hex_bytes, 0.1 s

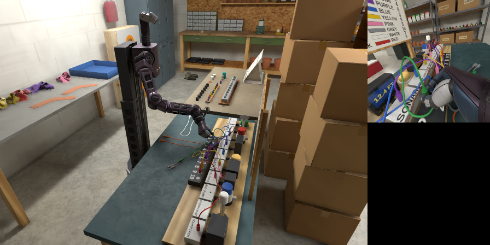R 159 752 1129, 71 66 -25, -34 1 -94, 4, tips 13 28 104, 13 50 105, 6 38 54, -8 36 48, -18 35 44. Base. Camera 838, -1 50 87, 100 2 0

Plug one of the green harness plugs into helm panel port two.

7E580181A8157F1818FFF800800800800800800800800800800800800800800800800800800
